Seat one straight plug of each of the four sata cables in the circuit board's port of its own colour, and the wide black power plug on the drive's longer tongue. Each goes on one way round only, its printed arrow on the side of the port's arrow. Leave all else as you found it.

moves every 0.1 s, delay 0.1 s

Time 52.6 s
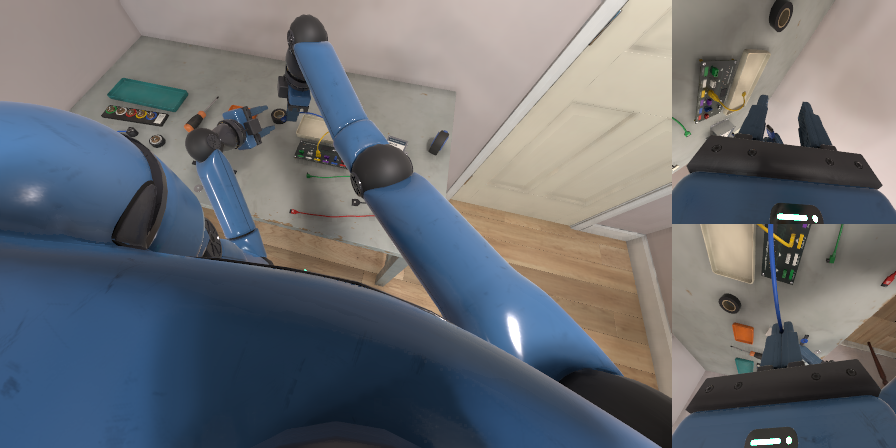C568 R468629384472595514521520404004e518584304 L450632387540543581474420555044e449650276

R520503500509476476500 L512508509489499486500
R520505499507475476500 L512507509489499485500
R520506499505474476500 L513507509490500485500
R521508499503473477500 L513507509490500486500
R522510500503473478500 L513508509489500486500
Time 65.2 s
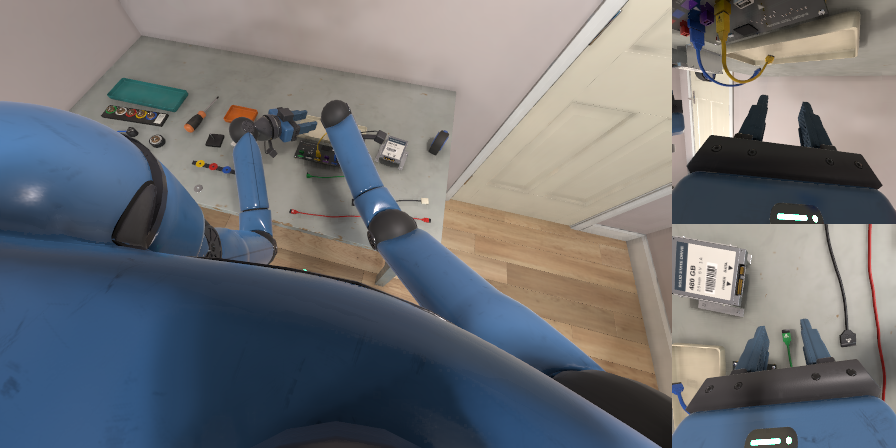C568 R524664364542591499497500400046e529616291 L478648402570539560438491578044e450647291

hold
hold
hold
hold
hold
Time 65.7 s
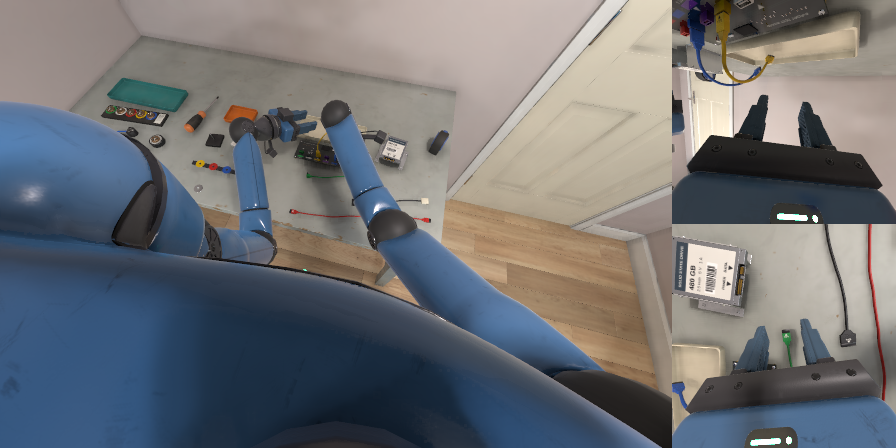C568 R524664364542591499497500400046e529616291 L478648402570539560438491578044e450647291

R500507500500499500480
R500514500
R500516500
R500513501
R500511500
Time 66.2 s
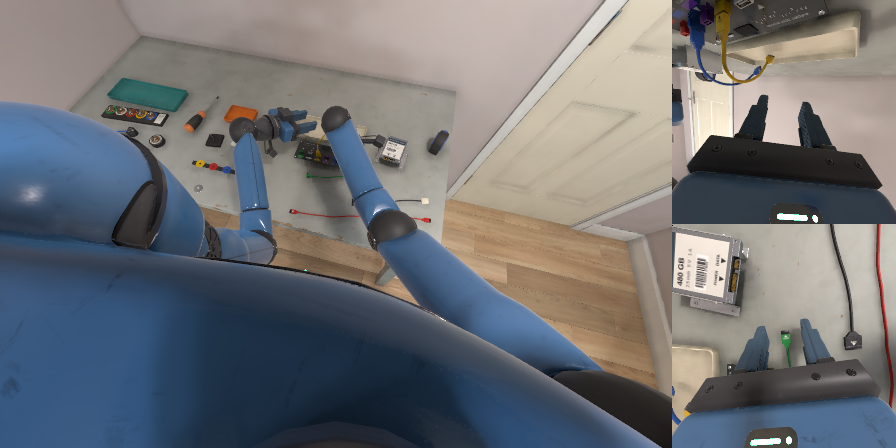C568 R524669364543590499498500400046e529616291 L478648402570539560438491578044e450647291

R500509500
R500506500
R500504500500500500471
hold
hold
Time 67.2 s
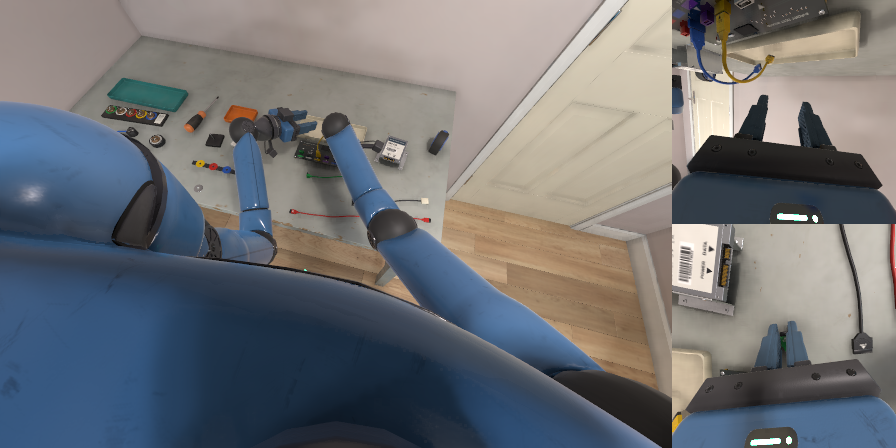C568 R524673365543590499498500400013e529616291 L478648402570539560438491578044e450647291

hold
hold
hold
hold
hold
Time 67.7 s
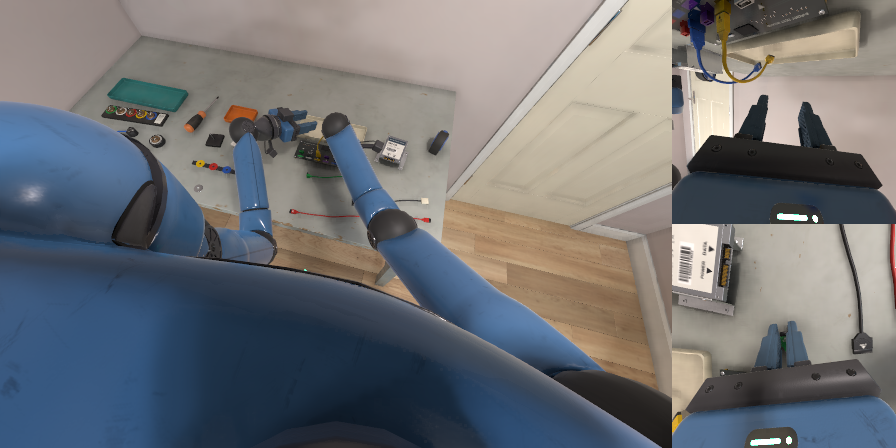C568 R524673365543590499498500400013e529616291 L478648402570539560438491578044e450647291

hold
hold
hold
hold
hold
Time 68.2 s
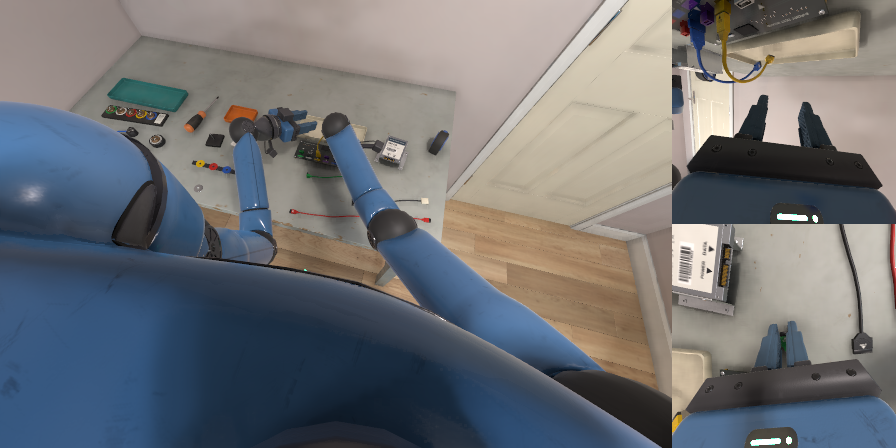C568 R524673365543590499498500400013e529616291 L478648402570539560438491578044e450647291

hold
hold
hold
R500501499 L500499500
R500496499e501497499 L500495500e500495500
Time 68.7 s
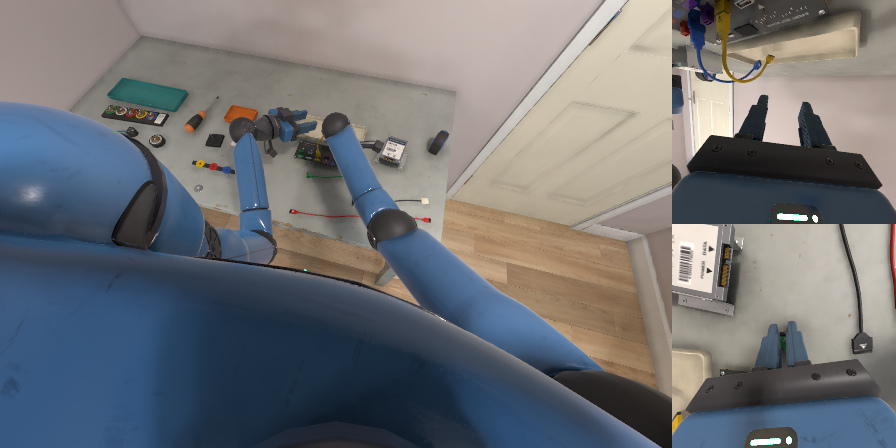C568 R524673365543590499498500400013e529616291 L478648402570539560438491578044e450647291

R500489499e500489499 L500488500e500488500
R500481500e500482500 L500481500e500482501
R500475500e500480500 L500475499e500480502
R500475500e500481500 L500475499e500480501
R500479499e500481500 L500480500e500480501
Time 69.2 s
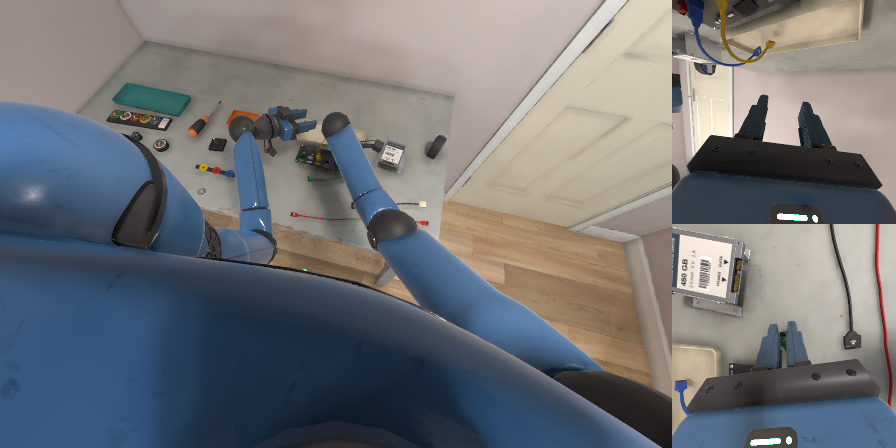C568 R524672365542591499498500400013e529616291 L478646402570539560438491578044e450647291

R500481500e500481500 L500481500e500480500
R500481500e500481500 L500481500e500480500
R500481500e500481500 L500481500e500480500
R500481499e500481500 L500481499e500480500
R500481500e500481500 L500481499e500480500
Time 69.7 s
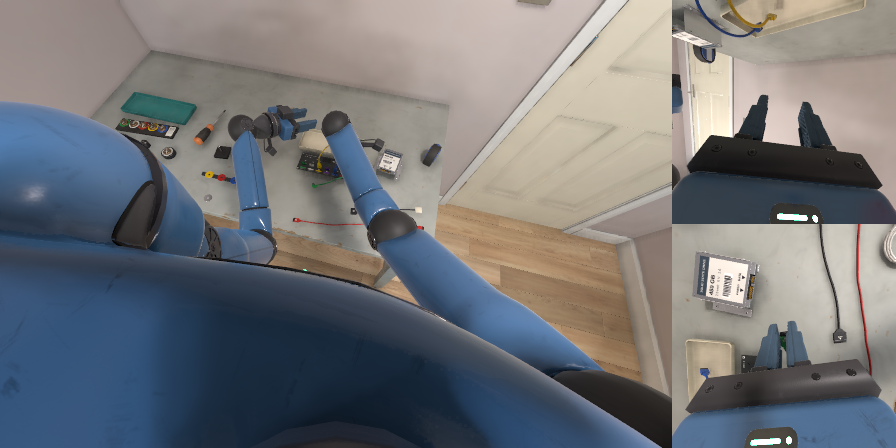C568 R524671365543591499498500400013e529616291 L478646402570539560438491578044e450647291

R500484500e500481500 L500484500e500481499
R500491500e500485500 L500491500e500485499
hold
hold
hold
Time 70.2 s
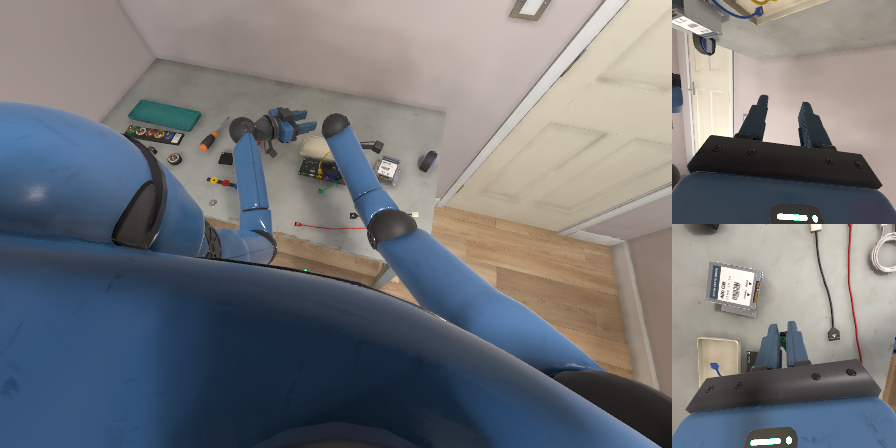C568 R524673365543590499498500400013e529616291 L478648402570539560438491578044e450647291

hold
R500497500 L500499499500501501494
R497490499 L499498492503503503500
R492481499500498501500 L498498485508507505500
R482476501502491506500 L498498480513513509500
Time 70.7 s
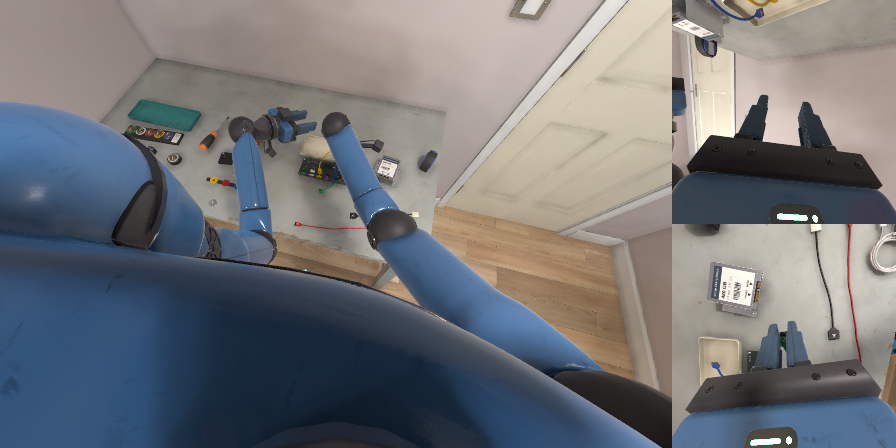C568 R524671364542591499498500400013e528616291 L478648401570539559440488579044e450647290

R472475504505484511500 L498497478518518513500
R469480507507479514500 L497497477521520515500
R470486508508476516500 L498497478522521515500
R472490509508474517500 L499498479522522516500
R473493509508474517500 L499498479522522516500
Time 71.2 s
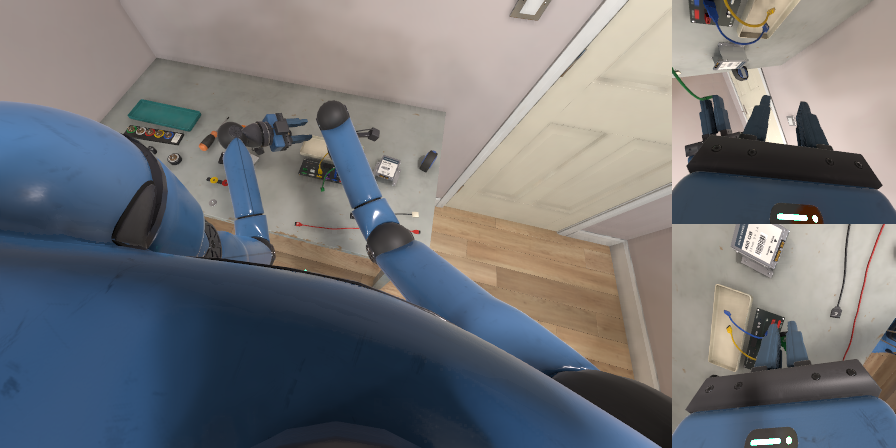C568 R510660367520596518528512405013e529622285 L477647389579539548475449582038e449648287

R474495509508475517500 L499498480522522516500
R474496508508475517500 L499499479522522516500
R477496507507478515500 L500500479522522516500
R482497506506482512500 L501500478522522515500
R487499505505486509500 L502500477522522515500
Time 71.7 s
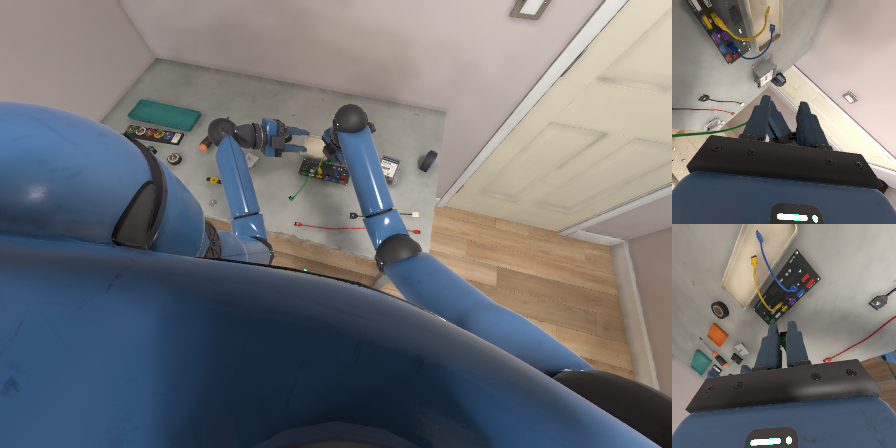C568 R495657372478592532561538430013e534628281 L476646377582548532526419553038e448648287

R492500503503491507500 L502501477521521516500
R496500501501496504500 L505503478518518514500
L508505479514515510500
L510507485508508505500
L510508492503503502500
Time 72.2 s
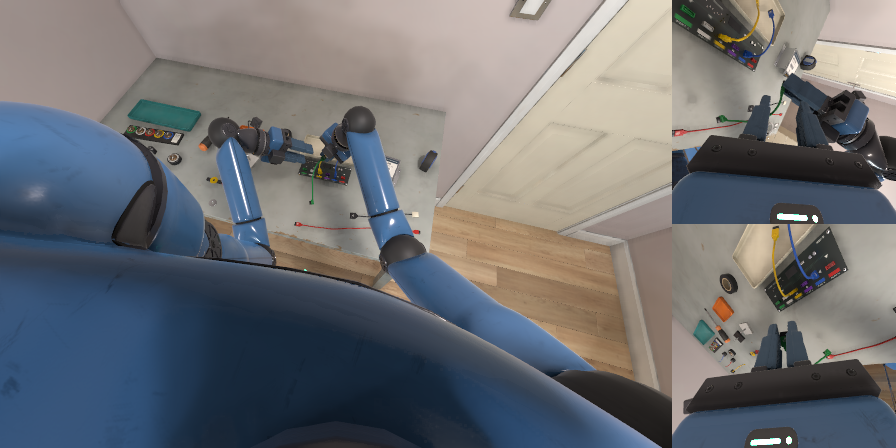C568 R491657373464588532566548442013e536628281 L479648365577559522560420506038e449649283

L506506497
hold
L501500500
hold
hold
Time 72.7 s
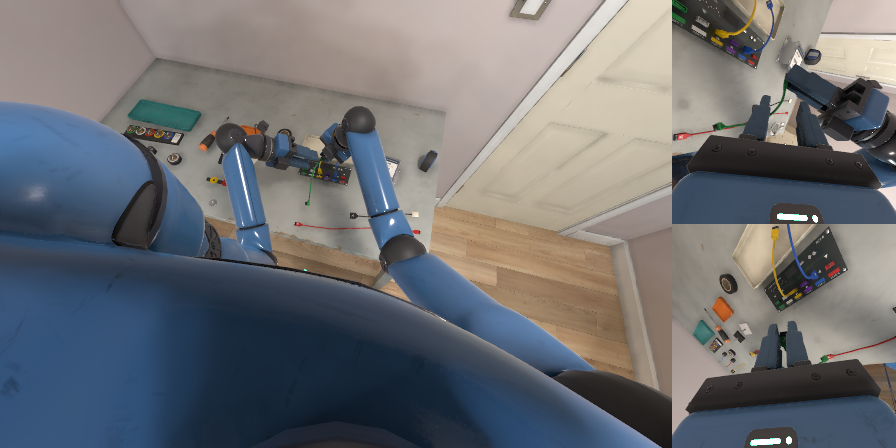C568 R491657373464588532566548442013e536628281 L482650363577560521561421503038e451650280

hold
hold
hold
hold
hold
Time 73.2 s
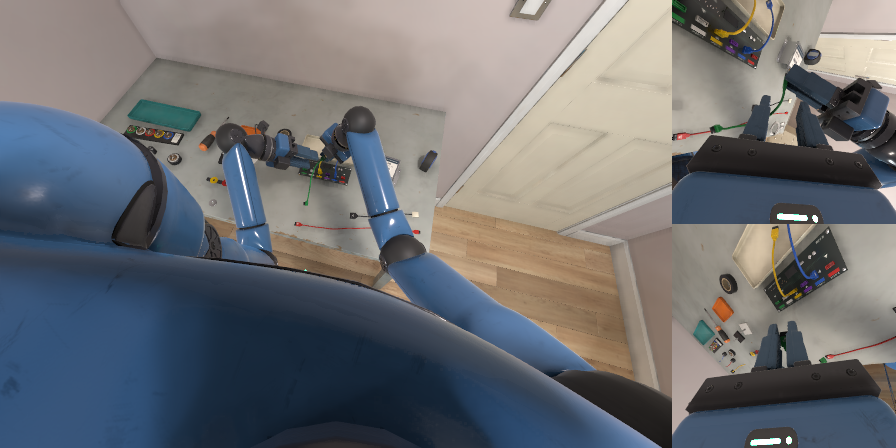C568 R491657373464588532566548442013e536628281 L482650363577560521561421503038e451650280

hold
hold
L501500500500500500484
L505504502
L510508503500499500500
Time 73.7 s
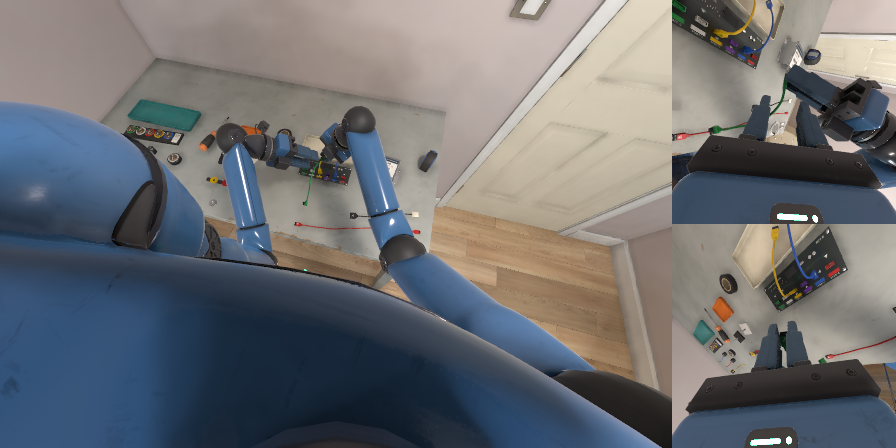C568 R491657373464588532566548442013e536628281 L482650363577560521561421503038e451650280

L511510503
L510509503
L508506502
L506505502
L505504502
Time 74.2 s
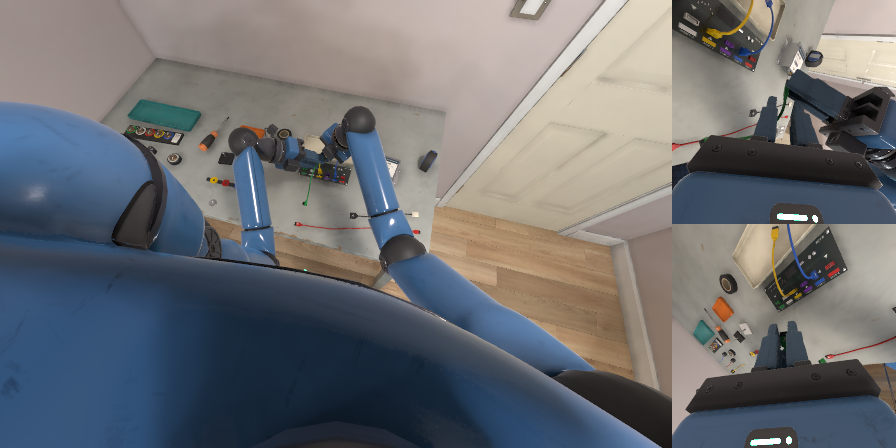C568 R491657373464588532566548442013e536628281 L487655365577560522561421503022e452650279

L503502501500500500478
hold
hold
hold
hold
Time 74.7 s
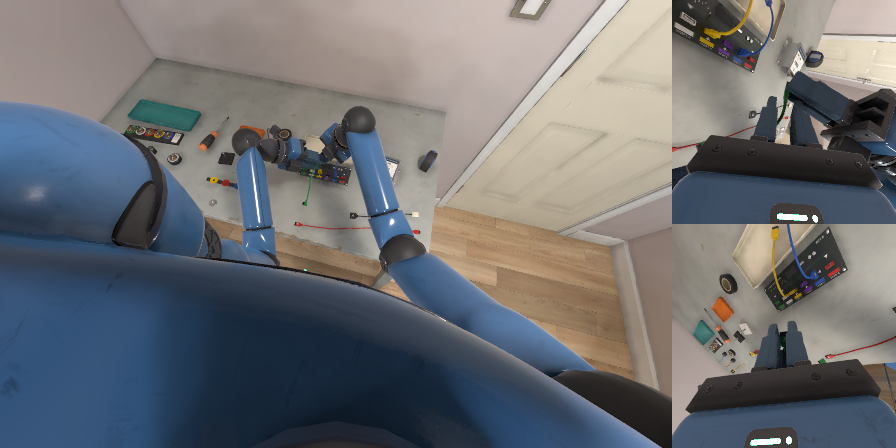C568 R491657373464588532566548442013e536628281 L488656365577560522561421503016e452650279

hold
L501500500
hold
hold
hold
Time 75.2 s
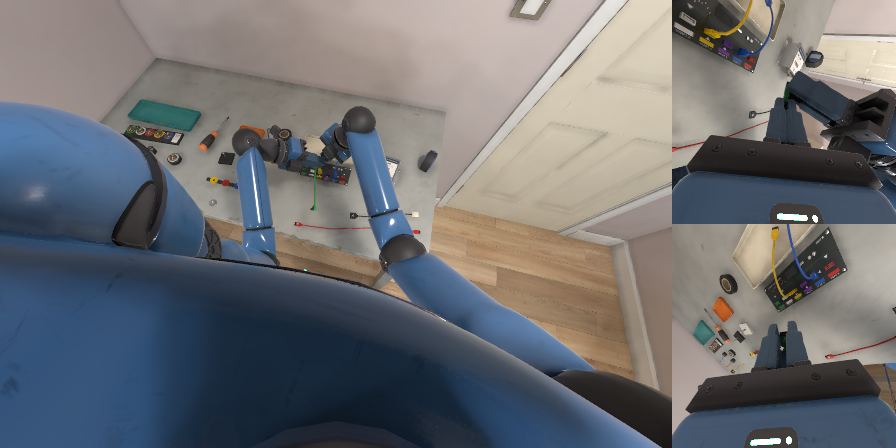C568 R491657373464588532566548442013e536628281 L489656365577560522561421503004e452650279

hold
hold
hold
hold
hold
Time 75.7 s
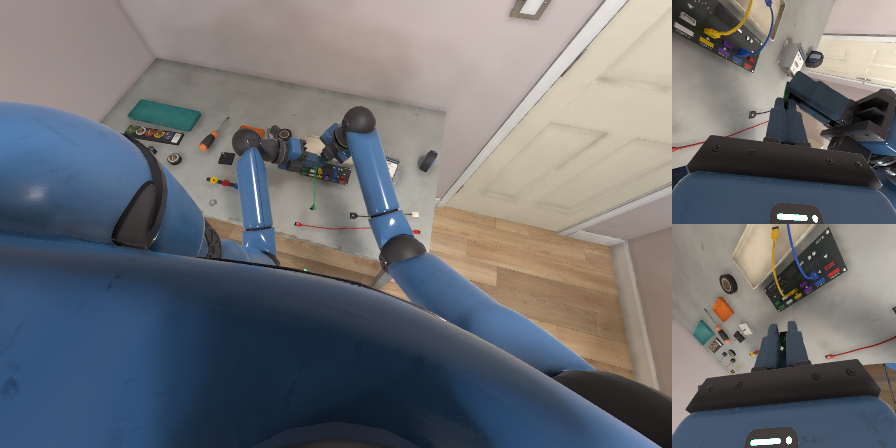C568 R491657373464588532566548442013e536628281 L489656365577560522561421503004e452650279

R500499500500500500510
R500499500500500500509
hold
hold
R501499499500500500521
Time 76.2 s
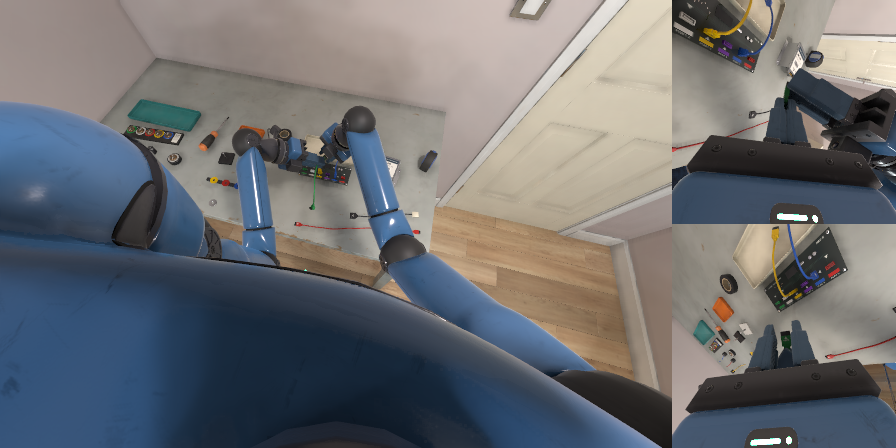C568 R491657373464588532566548442022e536628281 L489656365577560522561421503004e452650279

R503494497
R505487495
R508481493
R509479492
R507482493
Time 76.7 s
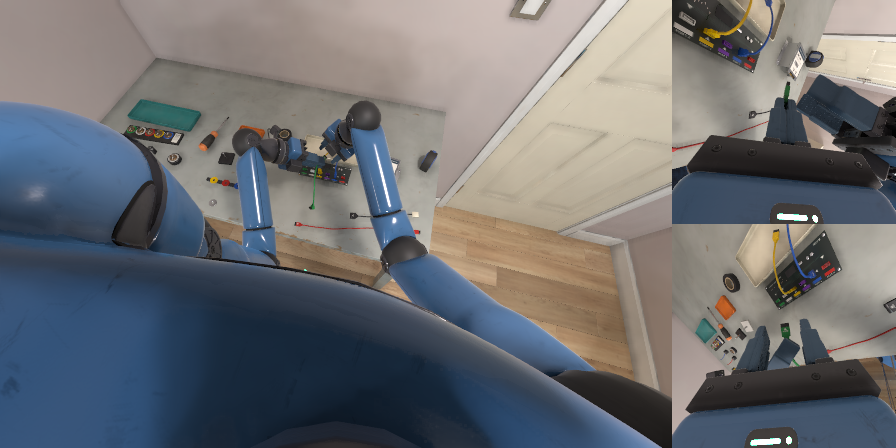C568 R494651371464588532566548442044e537629281 L489656365577560522561421503004e452650279

R505487496
R503494498
hold
hold
R501500499501500500503 L499499500
R508502495503501500500 L496500505499497499500
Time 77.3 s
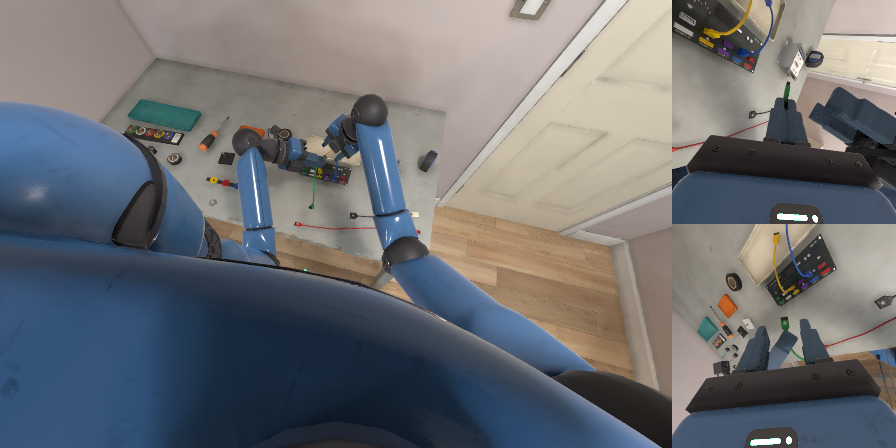C568 R496646369464588532566548442044e538629281 L489656365577560522561421503004e452650279

R518506489505504499500 L492501510497493498500
R531511481505511495500 L489502514489488498500
R542514475504518489500 L488503515480485499500
R548517471502524485500 L488505515474484501500
R550520470500528482500 L488506515472483501500
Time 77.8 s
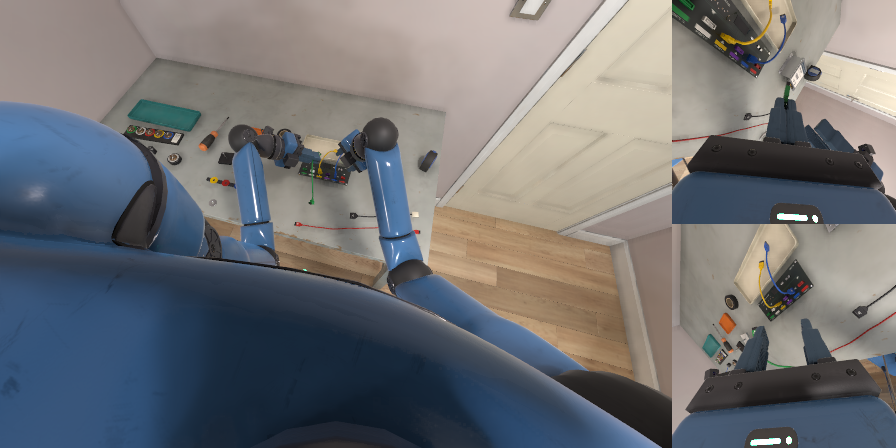C568 R509650361477587543560548435047e542638269 L484657371575562524557422527004e451649283

R550521470498530481500 L489508515472483501500
R550521470496530480500 L489510515471484502500
R550522470494530480500 L489511514471485502500
R551523470494530480500 L488513515471486502500
R550524470493529480500 L488519516471486502500
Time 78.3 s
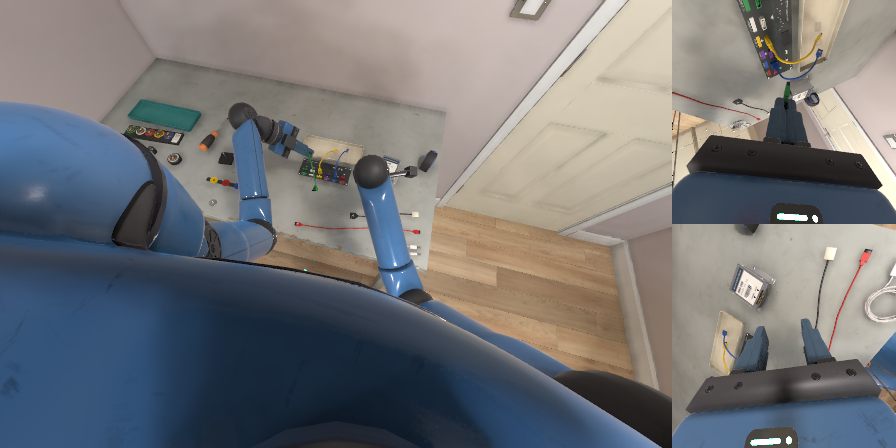C568 R537662345532587537529528408047e543645255 L478662379568573508541453578004e449644299

R549526470491527481500 L488525516472487503500
R548528471490523483500 L489531514478492503500
R545530473490519486500 L491533511486496502500
R537530478491512491500 L494531506492499502500
R527527483492506496500 L497525502496500502500
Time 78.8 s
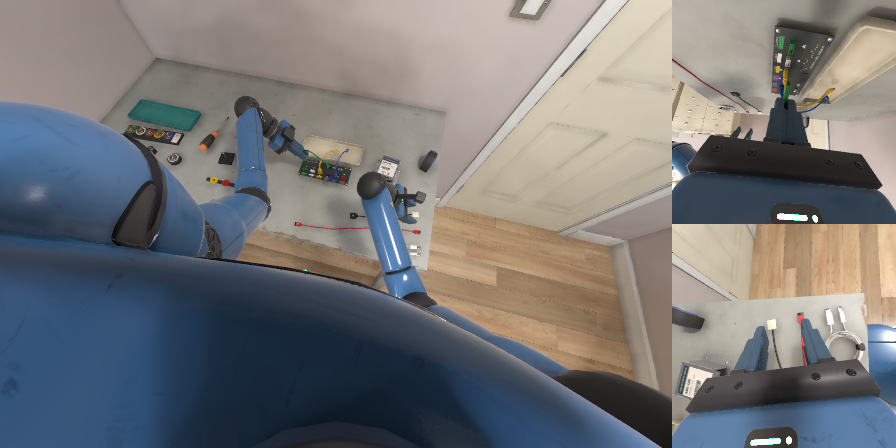C568 R564677329568573500490509401047e546646253 L472677387566574486525495597004e446634316

R516522489494502499500 L499518501
R507517495496500501500 L499512500500500500500
R502509498 L499505500
R500502500500500500500
hold
